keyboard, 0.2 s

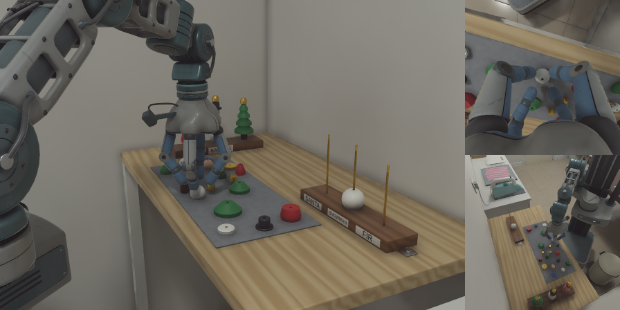R -79 319 887, 0 100 0, 10 0 99, 36, tips 0 -28 158, 28 0 158, 0 28 157, -27 0 157. Camera 370, -1 30 95, 100 2 0

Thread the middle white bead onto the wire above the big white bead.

> d1 f11 w1
